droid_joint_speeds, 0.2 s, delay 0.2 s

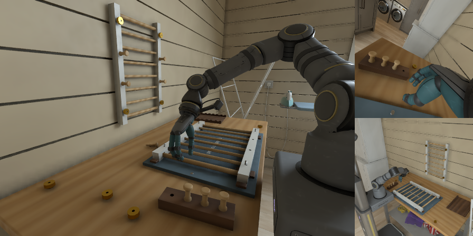R joints 69 51 73 116 -13 46 -61, 404 62 91, -20 8 -98, 34 94 0, 29, tips 13 18 105, 20 60 105, 5 60 105. Torso joints 576. Base. Camera 216 474 309, 45 -86 -24, -89 -46 0

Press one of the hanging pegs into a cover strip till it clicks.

[-0.29, 0.05, 0.07, 0.28, -0.24, -0.31, -0.01, 0.63, 0.000, 0.000, 0.000, 0.000, 0.000, 0.000, 0.000, 0.000, 0.000, 0.001, 0.000, 0.000, 0.00]
